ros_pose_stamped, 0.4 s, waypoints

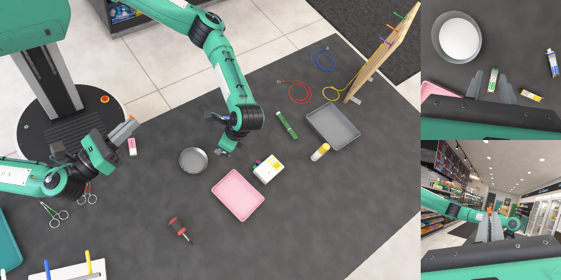R 617 161 292, -22 92 33, 91 7 41, 3. L 674 417 44, -15 -13 -98, -56 83 -2, 31. Camera 986 69 920, -35 33 -88, 49 86 13
right_pose: {position: {x: 0.6168, y: 0.1607, z: 0.2919}, orientation: {x: -0.249, y: -0.521, z: -0.636, w: 0.512}}
right_gripper: {position: 0.0035}
left_pose: {position: {x: 0.6744, y: 0.4172, z: 0.0438}, orientation: {x: 0.289, y: -0.952, z: 0.039, w: 0.089}}
left_gripper: {position: 0.0305}

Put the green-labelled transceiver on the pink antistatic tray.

right_pose: {position: {x: 0.6167, y: 0.1612, z: 0.2930}, orientation: {x: -0.246, y: -0.521, z: -0.637, w: 0.512}}
right_gripper: {position: 0.0000}
left_pose: {position: {x: 0.6749, y: 0.4183, z: 0.0308}, orientation: {x: 0.284, y: -0.955, z: 0.024, w: 0.084}}
